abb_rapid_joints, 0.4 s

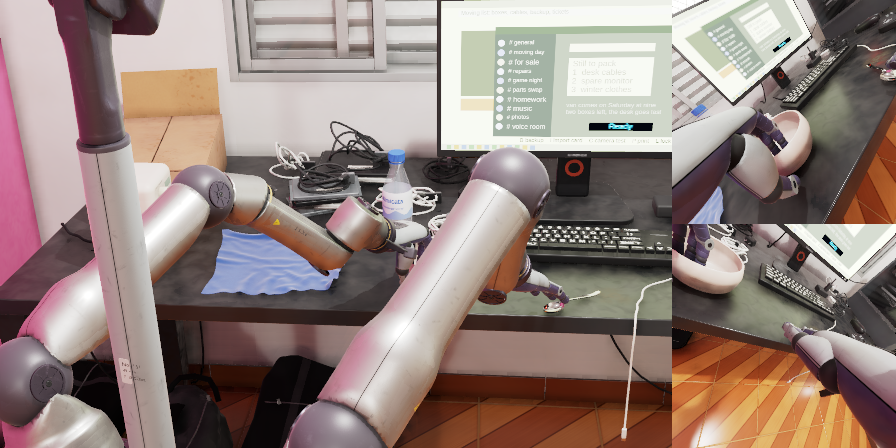R joints 9 44 106 -115 22 110, 629 -289 782, -5 0 -100, 96 -26 -5, 34, tips 61 114 82, 33 159 106, 5 170 111, -22 160 106. L joints -17 72 71 -126 19 115, 751 -78 793, 26 -7 -96, -94 22 -27, 36, tips 17 -25 137, 25 -77 138, 5 -77 138, -14 -78 134. Camera -775 -554 1675, 83 35 -43, 36 -93 -5
T_ROB_R: MoveAbsJ [8.7,43.8,106.4,-114.9,22.1,109.5], vmax, fine, tool0;
T_ROB_R: g_MoveTo 33.5;
T_ROB_R: Set_thumb [61.2,114.2,81.5];
T_ROB_R: Set_index [33.4,158.5,105.7];
T_ROB_R: Set_middle [5.5,169.9,111.0];
T_ROB_R: Set_ring [-22.2,160.1,106.0];
T_ROB_L: MoveAbsJ [-17.4,71.8,70.6,-125.9,19.0,115.3], vmax, fine, tool0;
T_ROB_L: g_MoveTo 36.0;
T_ROB_L: Set_thumb [16.6,-25.0,136.5];
T_ROB_L: Set_index [24.8,-77.4,137.9];
T_ROB_L: Set_middle [5.5,-77.5,137.9];
T_ROB_L: Set_ring [-14.2,-78.1,134.0];

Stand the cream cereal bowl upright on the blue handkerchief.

T_ROB_R: g_MoveTo 33.6;
T_ROB_R: Set_thumb [61.2,114.1,81.6];
T_ROB_R: Set_index [33.5,158.8,105.7];
T_ROB_R: Set_middle [5.5,170.0,110.9];
T_ROB_R: Set_ring [-22.7,160.5,105.7];
T_ROB_L: MoveAbsJ [-17.5,71.9,70.5,-125.8,19.0,115.2], vmax, fine, tool0;
T_ROB_L: g_MoveTo 22.0;
T_ROB_L: Set_thumb [16.7,-31.0,136.5];
T_ROB_L: Set_index [24.5,-68.7,137.9];
T_ROB_L: Set_middle [5.5,-68.8,137.8];
T_ROB_L: Set_ring [-12.8,-67.6,134.0];
